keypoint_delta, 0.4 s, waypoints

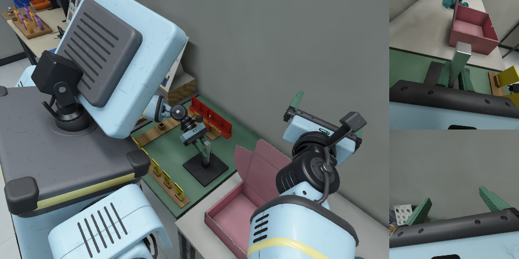R 278 363 405, 48 7 87, 86 13 -49, 110. L 60 865 683, 57 50 -65, -75 0 -66, 19. Base. Camera 974, 1 73 69, 100 -1 0

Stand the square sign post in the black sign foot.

R500499500500502500500502500 L499502499479500481525500523
